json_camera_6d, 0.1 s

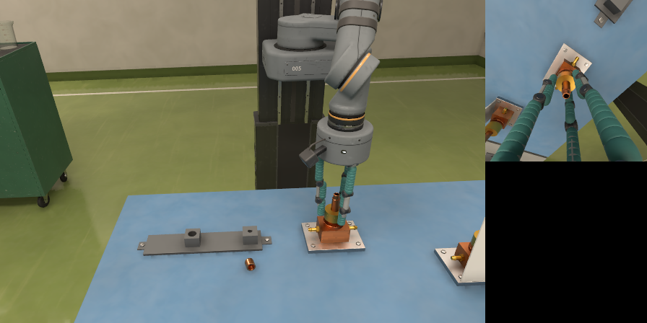R 194 103 759, 3 86 50, -97 -9 21, 40. Base. Camera 554, -3 -86 -50
{"arm": {"position": [0.194, 0.103, 0.759], "rotation": [-0.225, 0.497, -0.838, -0.974, -0.085, 0.211], "gripper": 0.040}, "base": [0.000, 0.000, 0.000]}

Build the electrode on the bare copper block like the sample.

{"arm": {"position": [0.194, 0.103, 0.759], "rotation": [-0.200, 0.496, -0.845, -0.979, -0.065, 0.193], "gripper": 0.050}, "base": [0.000, 0.000, 0.000]}
